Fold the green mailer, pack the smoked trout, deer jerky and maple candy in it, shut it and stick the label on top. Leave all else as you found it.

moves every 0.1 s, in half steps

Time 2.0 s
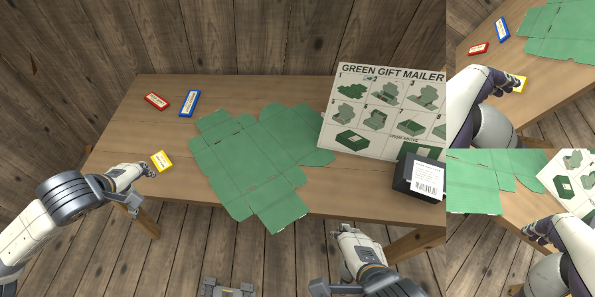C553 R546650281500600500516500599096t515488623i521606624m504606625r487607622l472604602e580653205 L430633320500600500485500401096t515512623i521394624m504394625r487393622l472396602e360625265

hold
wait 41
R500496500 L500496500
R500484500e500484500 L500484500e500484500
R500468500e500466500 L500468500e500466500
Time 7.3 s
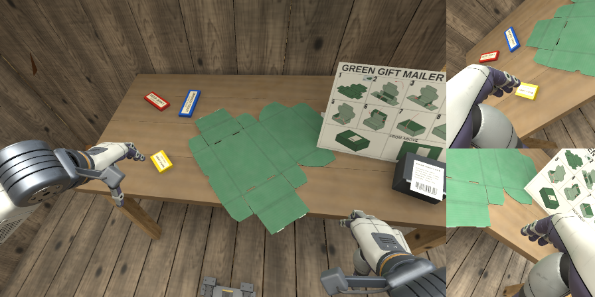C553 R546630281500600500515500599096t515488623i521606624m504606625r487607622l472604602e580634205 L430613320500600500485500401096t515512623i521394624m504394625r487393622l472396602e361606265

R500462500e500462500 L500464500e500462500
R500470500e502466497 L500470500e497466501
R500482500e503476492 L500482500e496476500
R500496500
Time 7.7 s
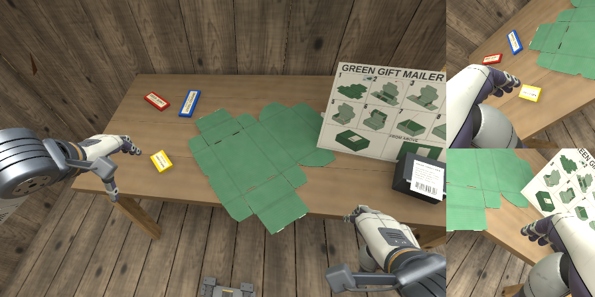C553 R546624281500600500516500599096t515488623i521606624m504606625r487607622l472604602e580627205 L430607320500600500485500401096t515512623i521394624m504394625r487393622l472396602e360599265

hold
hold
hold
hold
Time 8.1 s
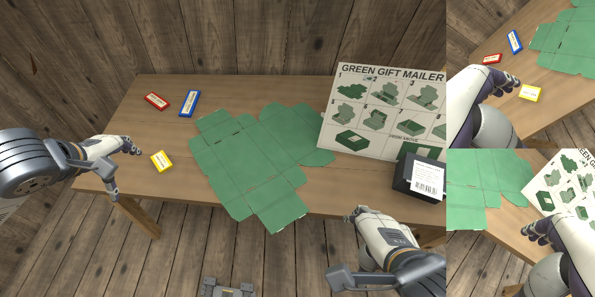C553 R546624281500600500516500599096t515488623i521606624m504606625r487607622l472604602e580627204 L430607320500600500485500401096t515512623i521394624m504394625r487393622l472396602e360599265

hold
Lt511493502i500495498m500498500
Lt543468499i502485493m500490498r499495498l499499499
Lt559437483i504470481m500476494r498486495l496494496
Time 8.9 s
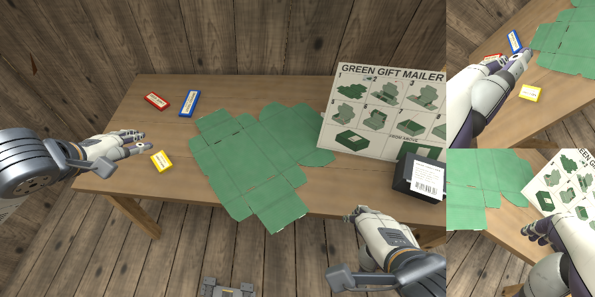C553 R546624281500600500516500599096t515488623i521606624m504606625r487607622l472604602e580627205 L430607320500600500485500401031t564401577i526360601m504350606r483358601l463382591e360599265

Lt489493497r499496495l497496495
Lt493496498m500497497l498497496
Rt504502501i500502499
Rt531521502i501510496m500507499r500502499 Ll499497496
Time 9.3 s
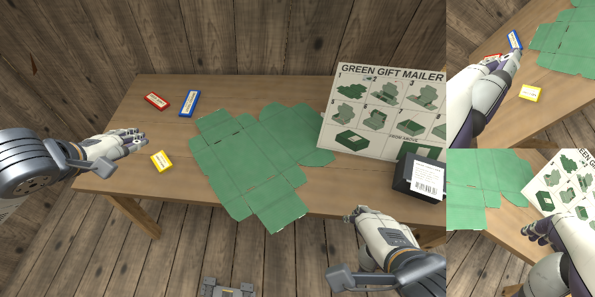C553 R546624281500600500516500599096t516488623i521606624m504606625r487607622l472604602e580627205 L430607320500600500485500401028t556396574i526360601m504346602r482356598l461381590e360599265

Rt555551491i503526485m500518496r499512496l498504498
Rt553577470i505533477m500531489r497520491l494509493
Rt518586455i504527478m500536480r496531480l491515487
Rt488565461i503517483m501523485r496524483l491515485
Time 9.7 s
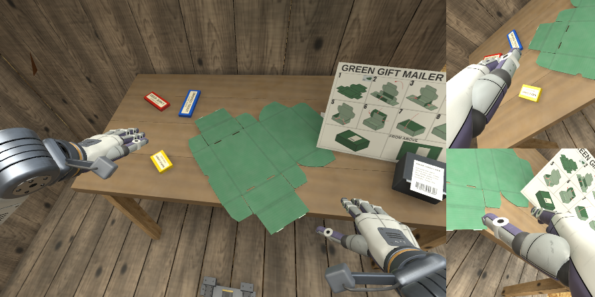C553 R546624281500600500516500599056t580567596i525636605m504640614r485629611l467612597e580627205 L430607320500600500485500401028t555396574i526360601m504346602r482356597l461381590e360599265

Rt479535479i501507492m501511491
Rt485513493m500505495r499505494
Rt493505498m500504496r500503496l498503496
Rt495503499i500501499r500502497 B501500500
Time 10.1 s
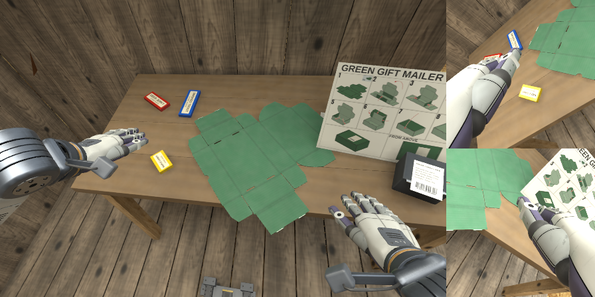C553 R546624281500600500516500599030t558602575i526641600m504653602r482645597l461620589e580627205 L430607320500600500485500401028t555396574i526360601m504346602r482356597l461381590e360599265

Ri500501499 B509500500
Ri500501498 B523500500
Rt500501499 B538500500
B549500500
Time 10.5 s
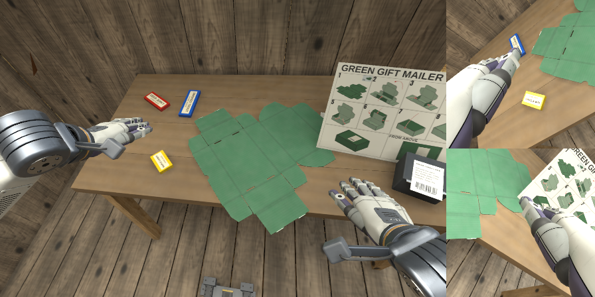C553 R547624292500600500516500599028t556604575i526640602m504653602r482645597l461620589e582627213 L432606331500600500485500401028t555396574i526360601m504346602r482356597l461380589e362599274

Ri500501499 B553500500
Ri500501499 B551500500
Ri501501498 B543500500
Ri501501498 B529500500
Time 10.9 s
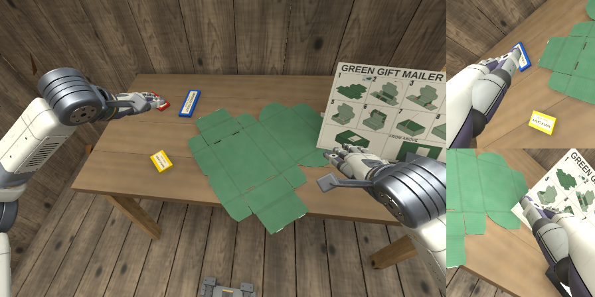C553 R551625315500600500515500599027t556604574i526639602m504653602r482645597l461620589e585627235 L435607353500600499485499401028t555396574i526359601m504346602r482356597l461380589e365599296

Ri500501498 B513500500
Ri500504496
hold
hold
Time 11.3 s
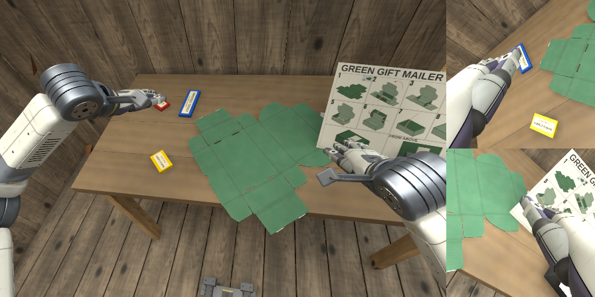C553 R551624315500600500515500599028t556604574i526641600m504653602r482645597l461620589e586627239 L435606353500600500484500401028t555396574i526359601m504346602r482356597l461380589e366599299

Ri500503496
hold
Ll500497497
Ri501504495
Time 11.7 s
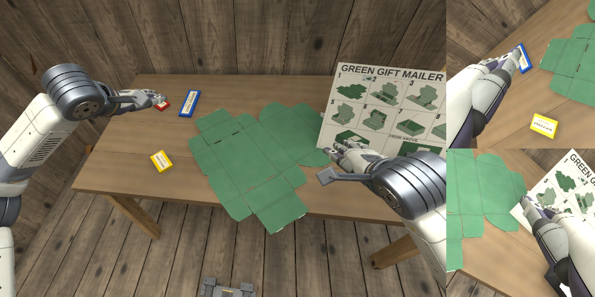C553 R551624315500600500516500599028t556604574i526641600m504653602r482645597l461620589e586627238 L436607354500600500485500401028t555396574i526359601m504346602r482356597l461379588e366599299

Ri501504495
Ll499498497
Ll499498497
Ri500502497
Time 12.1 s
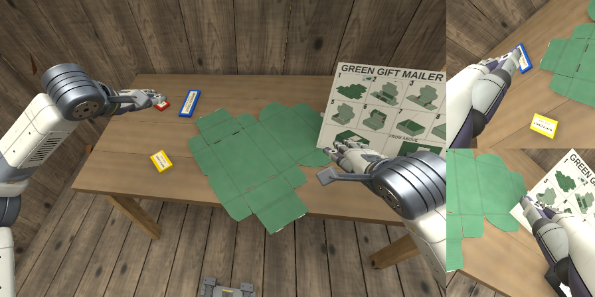C553 R551624315500600500516500599029t556604574i527644597m504653602r482645597l461620589e586627239 L436607354500600500485500401028t555396574i526359601m504346602r482356597l460378586e366599299

L505522510501508498500
L515560528505522496500l500499498
Ri500502497 L522594544508530495500
Ri500502497 L524604548509534494500l500498497
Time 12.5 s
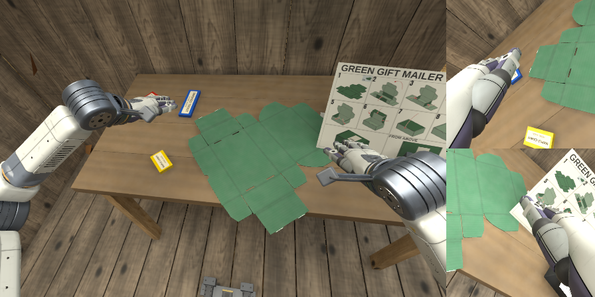C553 R551624315500600500516500599029t556604574i526643598m504653602r482645597l461620589e586627239 L439620360503600503469504405028t555396574i526359601m504346602r482356597l461379587e364607300

Ri500502498 L525604546509536494500
L524602545509536494500e490564501
Ri501502497 L522602547509534494500e498560499
Re500500500 L524602548509534494500e504556500
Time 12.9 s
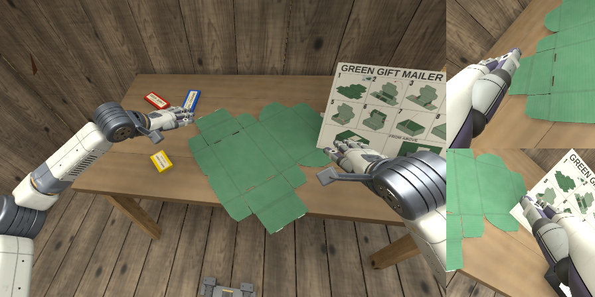C553 R551624315500600500516500599030t556604574i527645595m504653602r482645597l461620589e586626238 L444641370508599507446511416028t555396574i526359600m504346602r482356597l461378587e363620300

Ri500499501 L526604549509534494500
L524604548509534494500
L524602548510536492500
L524602545509536494500
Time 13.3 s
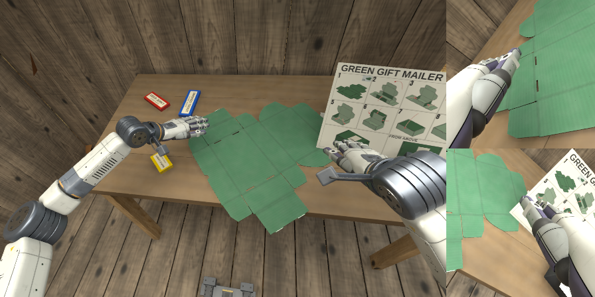C553 R551624315500600500515500599029t556604574i527644596m504653602r482645597l461620589e586627239 L449663380515598510428518433028t555396574i526359600m504346602r482356597l461378587e367632301

L524602548510534495500
L526600549510534495500
L519580538508528495500l499498497
L510540518
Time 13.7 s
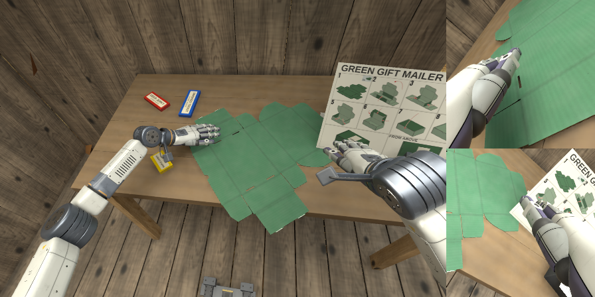C553 R551624316500600500516500599029t556604574i527644597m504653602r482645597l461620589e586627239 L454681389521597511416524451028t555396574i526359600m504346602r482356597l460378587e382642303

hold
hold
hold
L499502502
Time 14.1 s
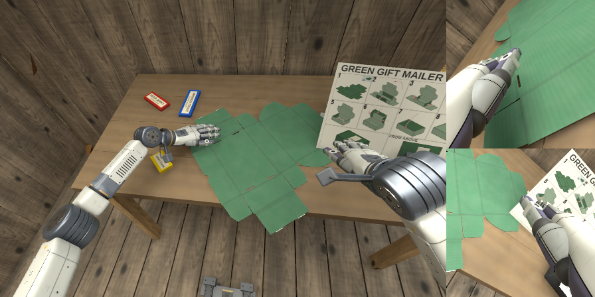C553 R551624315500600500515500599029t556604574i527644597m504653602r482645597l461620589e586627239 L454681389521597512416524451028t555396574i526359600m504346602r482356597l460378587e383643303

hold
R493502503501500503500 L500500500
R485504509502500508500
R474510515501500513500
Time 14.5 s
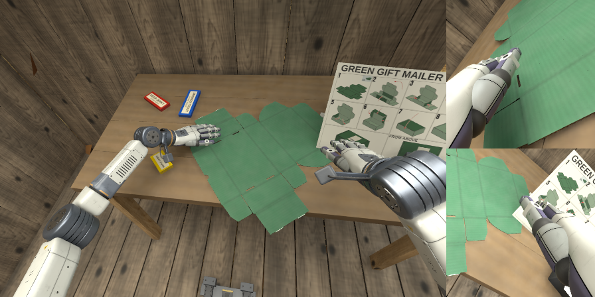C553 R549624316497600501515500599029t556604574i527644597m504653602r482645597l461620589e585627239 L454681389521597512416524451028t555396574i526359600m504346602r482356597l460378587e383643303

R464514520503502518500e496504507
R455516524503504525500e496504507
R443516528503504533500e494510510
R432520530501504536500e490514515
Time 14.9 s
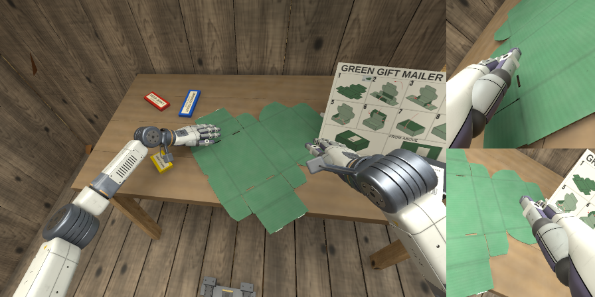C553 R537628322477597503518501598029t556604574i527644597m504653602r482645597l461620589e584629241 L454681389521597512416524451028t555396574i526359600m504346602r482356597l460378587e383643303

R423520532500506542500e488516519
R414518531497508550500e489516517
R405516530494510558500e489518517
R398514531491512563500e486520519
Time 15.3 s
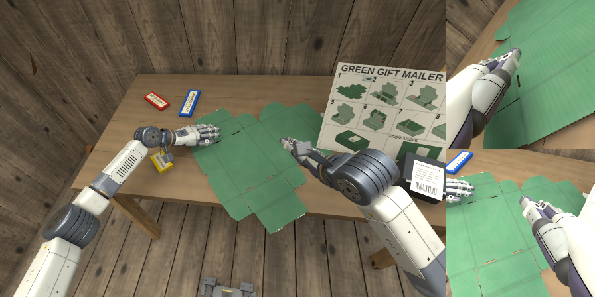C553 R518631328444583502521512597029t556604574i527644597m504653602r482645597l461620589e582632245 L454681389521597512416524451028t555396574i526359600m504346602r482356597l460378587e383643303

R393512527485512569500e481526523
R391508526478514573500e482524522
R392502525472518579500e479528522
R396498522464520584500e476530523
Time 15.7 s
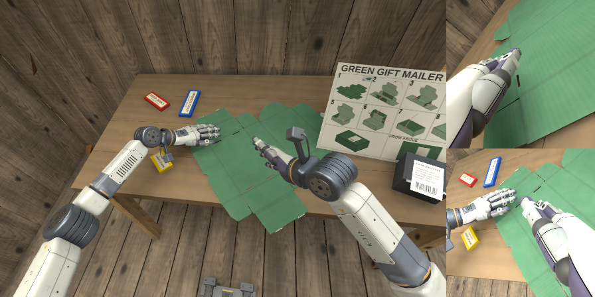C553 R493631334409542500518540590029t556604574i527644597m504653602r482645597l461620589e578637250 L454681389521597512416524451028t555396574i526359600m504346602r482356597l460378586e383643303

R401496523455520587500e477530521
R409494525448520590500e475530522
R416494528440522592500e473532521 Ll500499498
R430498532434522591500e468538520 Ll500498497
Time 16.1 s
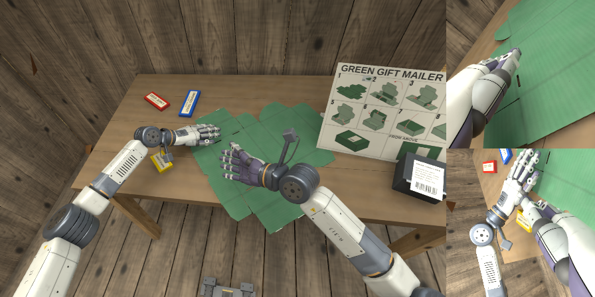C553 R474627339403480510491575565029t556604574i527644597m504653602r482645597l461620589e572644255 L454681389521597512416524451028t555396574i526359600m504346602r482356597l460378587e383643303

R443504535427522594500e468540518
R452514539421522597500e466540517
R462528542416520596500e464540515
R471544543414520595500e463538514
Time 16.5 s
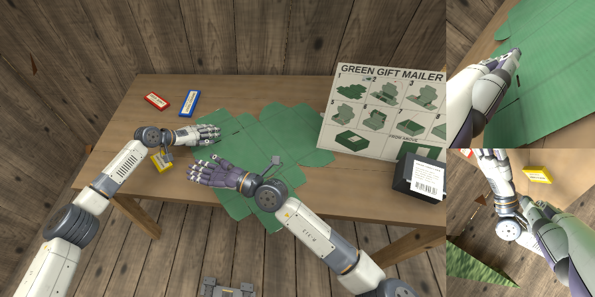C553 R466629349438439549441578523029t556604574i527644597m504653602r482645597l461620589e565652259 L454681389521597512416524451028t555396574i526359600m504346602r482356597l461378587e383643303

R478560543412520596500
R482574540412520596500
R483592534412522596500e460536511
R487600528416524593500e463532510 Li500498497
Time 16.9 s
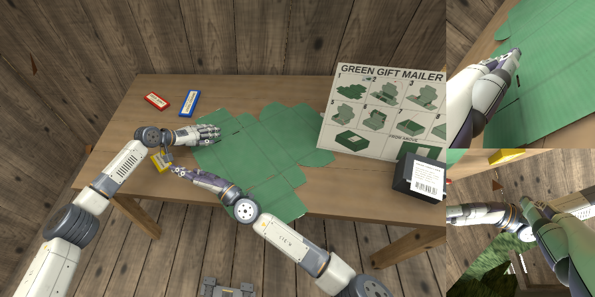C553 R464647359487459590404528499029t556604574i527644597m504653602r482645597l461620589e556661261 L454681389521597512416524451028t555396574i526359600m504346602r482356597l461378587e383643303

R503564530428528592500e463522514 Li500500499
R520518536446534586500e464510520
R530496535456540581500e465500525 Li500500499
R530506528458542578500e464500524 Li501496495
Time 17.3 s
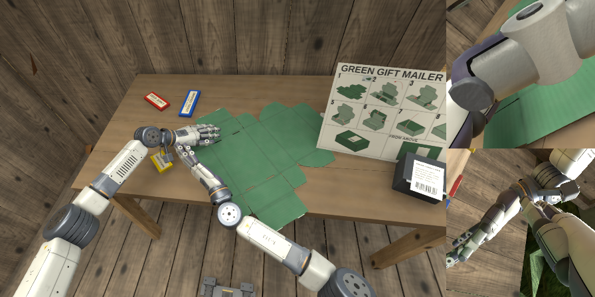C553 R470654366525501597408470524029t556604574i527644597m504653602r482645597l461620589e548664265 L454681389521597512416524451027t555396574i526362603m504346602r482356597l461378587e383643303

R526516519461540574500e465498523 Ll499498497
R521526508462540568500e466498521
R521534501461540570500e467496522
R519540496463542571500e472490522
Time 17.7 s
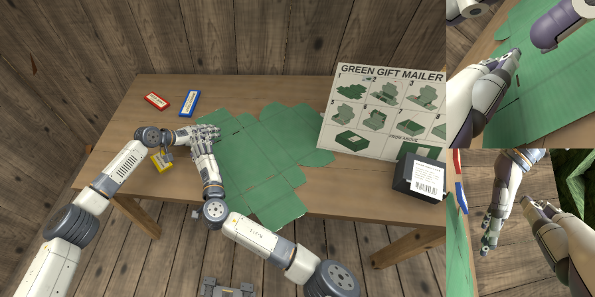C553 R475662367538545581443442559029t556604574i527644597m505653602r482645597l461620589e541664269 L454681389521597512416524451028t555396574i527360601m504346602r482356597l460378587e383643303

R517542492464544572500e473484524 Li500497496
R512542484469544565500e475484522
R511536479473544558500e477486518
R509534475475542551500e478486517
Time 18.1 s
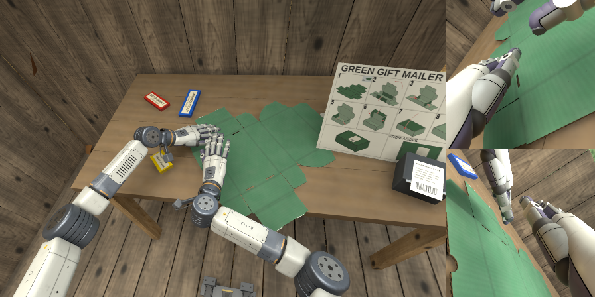C553 R477672362531577556494443582029t556604574i527644597m504653602r482645597l461620589e536661273 L454681389521597512416524451028t555396574i526360601m504346602r482356597l460378587e383643303

R508530472477542545500e480486516
R504526472481540538500e480486516
R502522471484538530500e482488514
R502516471487534525500e484488511
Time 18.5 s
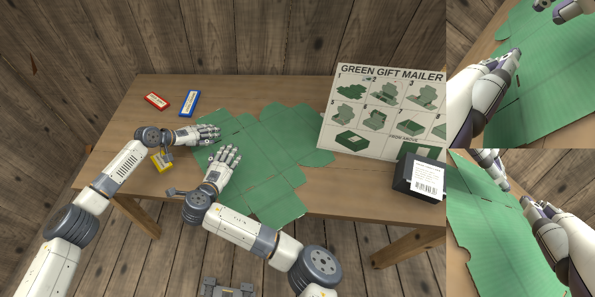C553 R478678355523590537531457585029t556604574i527644597m504653602r482645597l461620589e532658276 L454681389521597512416524451028t555396574i526360601m504346602r482356597l460378587e383643303

R503512473488528519500e487490509
R502512478490524515500e490492508
R501510479493522512500e490494508
R501506484495518508500e491494506
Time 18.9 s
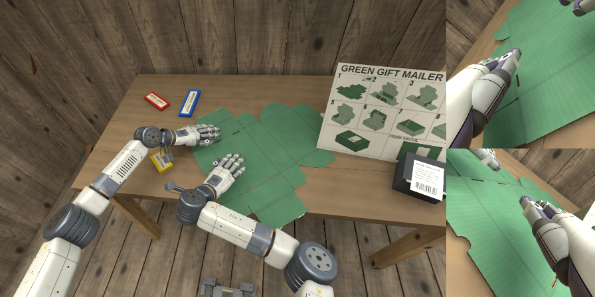C553 R478680350518594528550467580029t556604574i527644597m504653602r482645597l461620589e530657278 L454681389521597512416524451028t555396574i526360601m504346602r482356597l460378587e383643303

R501502491495512504500e493494503
R501500494496506502500e496496502
hold
R500500500
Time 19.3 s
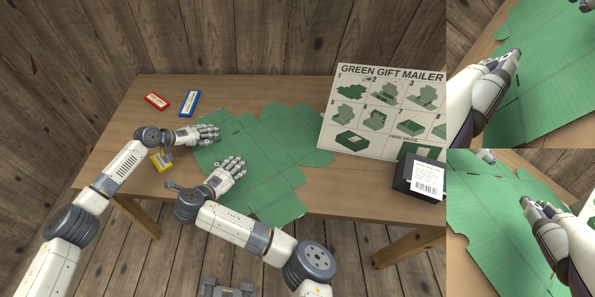C553 R478680349517595525553469579029t556604574i527644597m505653602r482645597l461620589e529656278 L454681389521597512416524451028t555396574i526360601m504346602r482356597l460378586e383643303

hold
hold
hold
Ll500498498
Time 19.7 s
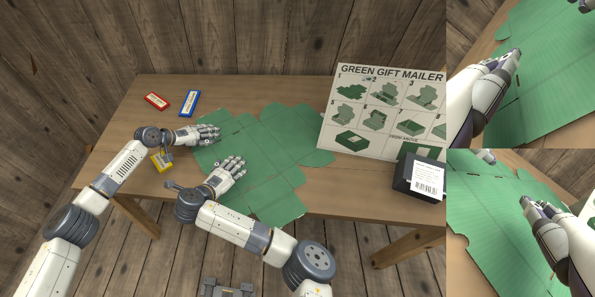C553 R478680349518595525553469579029t556604574i527644597m505653602r482645597l461620589e529656279 L454681389521597512416524451028t555396574i526360601m504346602r482356597l460378586e383643303

Ll500499498
Ll500498498
Ll500500499
Ll500501500
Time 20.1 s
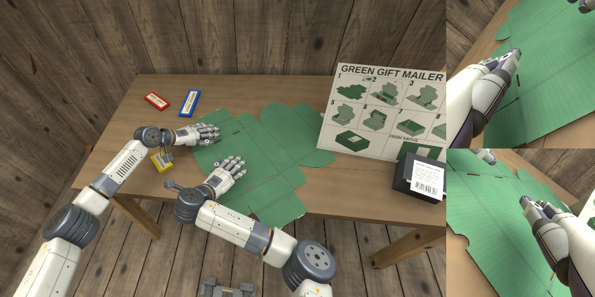C553 R478680349518595525553469579029t556604574i527644597m505653602r482645597l461620589e529656279 L454681389521597512416524451028t555396574i526359601m504346602r482356597l460377585e383643303

Ll500501501
hold
hold
hold
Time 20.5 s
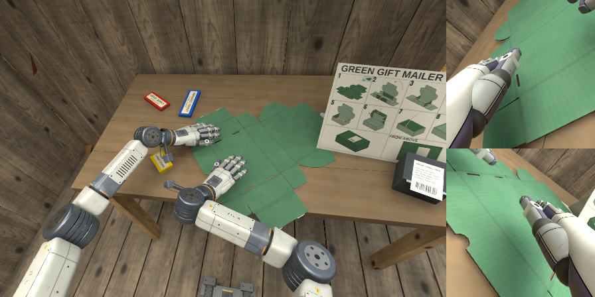C553 R478680349518595525553469579029t556604574i527644597m505653602r482645597l461620589e529656279 L454681389521597512416524451028t555396574i526359601m504346602r482356597l460377585e383643303

hold
hold
hold
hold
hold
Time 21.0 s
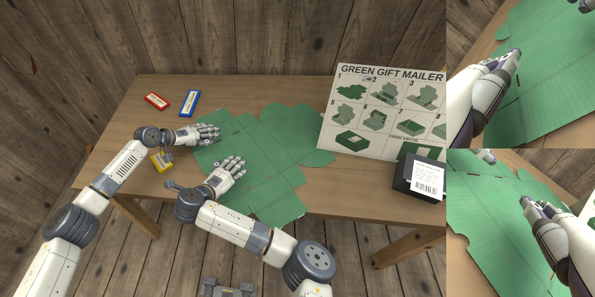C553 R478680349518595525553469579029t556604574i527644597m505653602r482645597l461620589e529656279 L454681389521597512416524451028t555396574i526359601m504346602r482356597l460377585e383643303

hold
hold
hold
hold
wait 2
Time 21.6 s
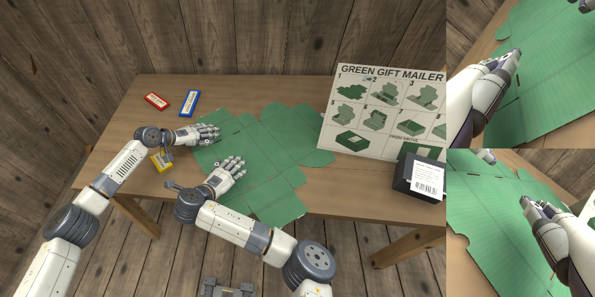C553 R478680349518595525553469579029t556604574i527644597m505653602r482645597l461620589e529656279 L454681389521597512416524451028t555396574i526359601m504346602r482356597l460377585e383643303

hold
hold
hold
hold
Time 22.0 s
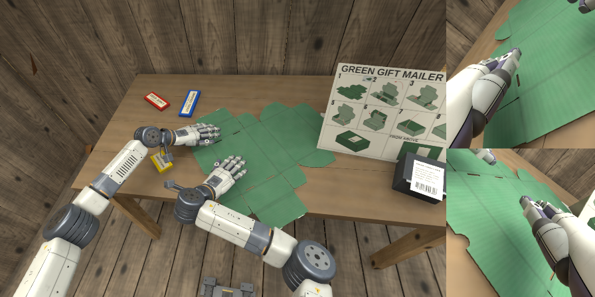C553 R478680349518595525553469579029t556604574i527644597m505653602r482645597l461620589e529656279 L454681389521597512416524451028t555396574i526359600m504346602r482356597l460377585e383643303

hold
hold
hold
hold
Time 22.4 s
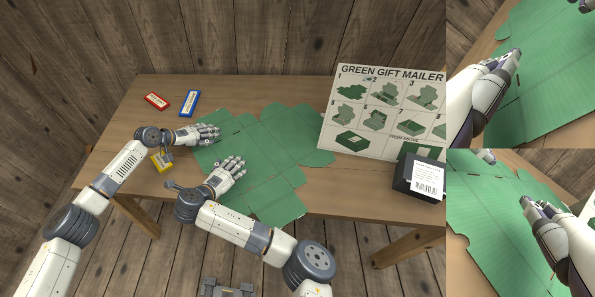C553 R478680349518595525553469579029t556604574i527644597m505653602r482645597l461620589e529656279 L454681389521597512416524451028t555396574i527359600m504346602r482356597l460377585e383643303

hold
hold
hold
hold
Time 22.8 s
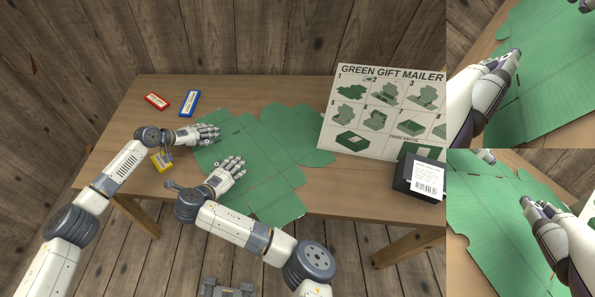C553 R478680349518595525553469579029t556604574i527644597m505653602r482645597l461620589e529656279 L454681389521597512416524451028t555396574i527359600m504346602r482356597l460377585e383643303

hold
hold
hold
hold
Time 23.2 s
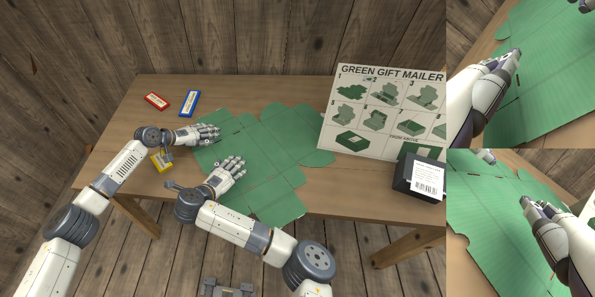C553 R478680349518595525553469579029t556604574i527644597m505653602r482645597l461620589e529656279 L454681389521597512416524451028t555396574i527359600m504346602r482356597l460377585e383643303

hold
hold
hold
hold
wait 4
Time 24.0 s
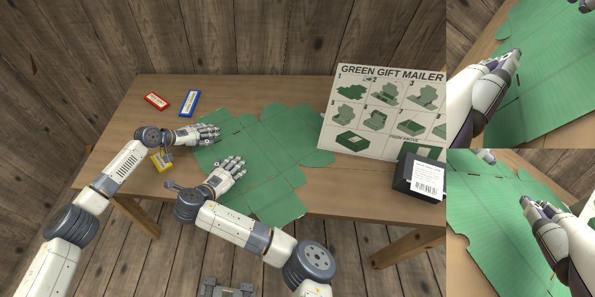C553 R478680349518595525553469579029t556604574i527644597m505653602r482645597l461620589e529656279 L454681389521597512416524451028t555396574i527359600m504346602r482356597l460377585e383643303

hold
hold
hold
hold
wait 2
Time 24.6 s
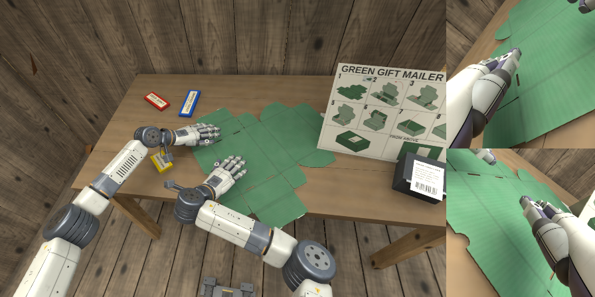C553 R478680349518595525553469579029t556604574i527644597m505653602r482645597l461620589e529656279 L454681389521597512416524451028t555396574i527359600m504346602r482356597l460377585e383643303

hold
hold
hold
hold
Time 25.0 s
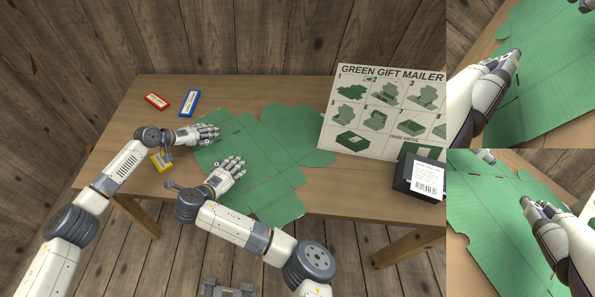C553 R478680349518595525553469579029t556604574i527644597m505653602r482645597l461620589e529656279 L454681389521597512416524451028t555396574i527359600m504346602r482356597l460377585e383643303

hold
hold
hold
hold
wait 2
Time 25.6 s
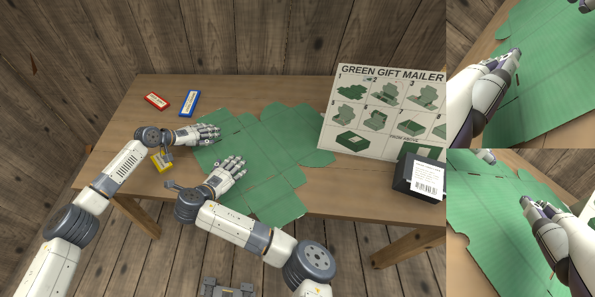C553 R478680349518595525553469579029t556604574i527644597m505653602r482645597l461620589e529656279 L454681389521597512416524451028t555396574i527359600m504346602r482356597l460377585e383643303

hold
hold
Li500500499
hold
Li500500499
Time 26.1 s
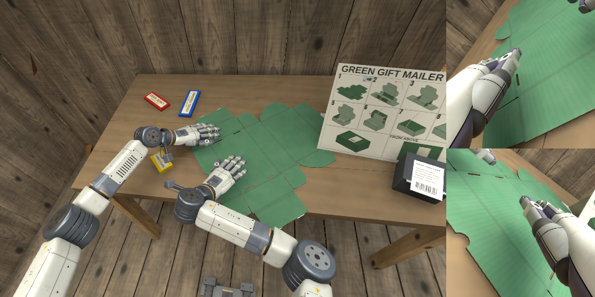C553 R478680349518595525553469579029t556604574i527644597m505653602r482645597l461620589e529656279 L454681389521597512416524451027t555396574i526361602m504346602r482356597l460377585e383643303

Li500496495
hold
hold
hold
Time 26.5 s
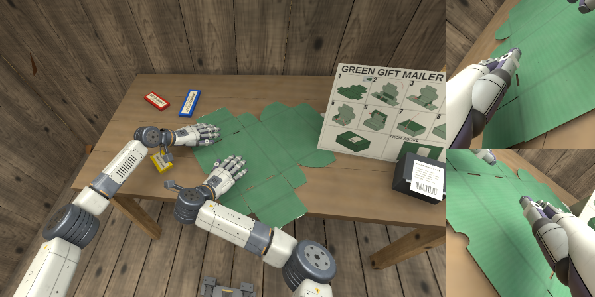C553 R478680349518595525553469579029t556604574i527644597m505653602r482645597l461620589e529656279 L454681389521597512416524451028t555396574i526360601m504346602r482356597l460377585e383643303

hold
hold
hold
hold
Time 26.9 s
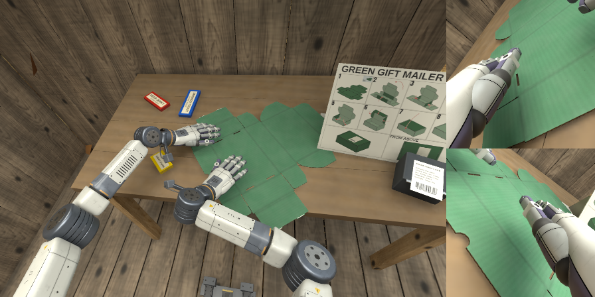C553 R478680349518595525553469579029t556604574i527644597m505653602r482645597l461620589e529656279 L454681389521597512416524451028t555396574i526360601m504346602r482356597l460377585e383643303

hold
hold
hold
hold
hold
